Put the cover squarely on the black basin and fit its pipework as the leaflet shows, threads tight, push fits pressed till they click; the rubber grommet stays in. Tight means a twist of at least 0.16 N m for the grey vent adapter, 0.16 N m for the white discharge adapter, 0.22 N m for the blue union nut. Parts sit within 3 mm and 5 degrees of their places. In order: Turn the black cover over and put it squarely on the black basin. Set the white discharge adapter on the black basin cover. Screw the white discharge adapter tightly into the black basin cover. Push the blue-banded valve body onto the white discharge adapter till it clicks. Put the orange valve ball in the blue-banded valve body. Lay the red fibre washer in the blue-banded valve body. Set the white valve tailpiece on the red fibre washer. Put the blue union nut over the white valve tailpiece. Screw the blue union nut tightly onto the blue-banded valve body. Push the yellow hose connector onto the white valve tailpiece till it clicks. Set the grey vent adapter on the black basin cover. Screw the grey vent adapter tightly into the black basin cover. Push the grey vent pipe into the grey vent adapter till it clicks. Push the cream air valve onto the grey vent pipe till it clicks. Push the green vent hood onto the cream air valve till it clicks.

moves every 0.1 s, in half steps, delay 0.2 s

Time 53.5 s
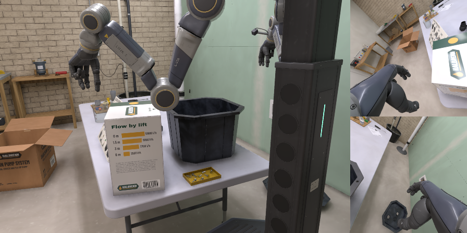C516 R621535607501600500501500600075t515502624i524592626m506592626r490540566l479539559e625543532 L427533462500600500572500431069t515495624i524411625m507411625r490460566l478461560e490540453

R563574476502526499500 L478470398500474500500e473484425
R565576475502526499500 L479470397500474500500e477480427
R564576478500526500500 L478470398500474500500e476476437
R565576480500526500500 L479470400500474500500
R564576478500526500500 L479468400498476501500
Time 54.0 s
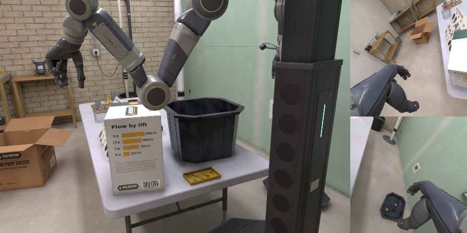C516 R637554602500600500524500597075t515502624i524592626m506592626r490540566l479539559e617548515 L422525436500600500586500449069t515495624i524411625m507411625r490460566l478461560e482535438

R564576478502528499500 L479468400498476501500
R564576478502526499500 L481470399498474501500
R566576477500526500500 L479470397498474501500
R564576478500526500500 L481468399500474500500
R565576480502526499500 L481468399501474502500
